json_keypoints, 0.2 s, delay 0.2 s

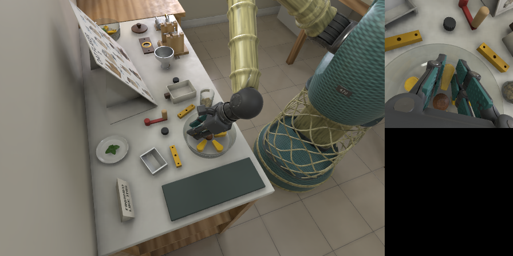R 809 -227 877, 32 -47 -82, -82 -57 0, 21. Base. Camera 1090 70 1483, -38 -43 -82, -78 63 3
{"arm": {"points": [770.4, -170.5, 975.4, 825.8, -214.9, 876.5, 791.6, -238.4, 876.6]}, "base": [0.0, 0.0, 0.000]}

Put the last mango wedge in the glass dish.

{"arm": {"points": [769.8, -169.8, 975.1, 831.3, -209.9, 876.1, 784.7, -241.9, 876.2]}}
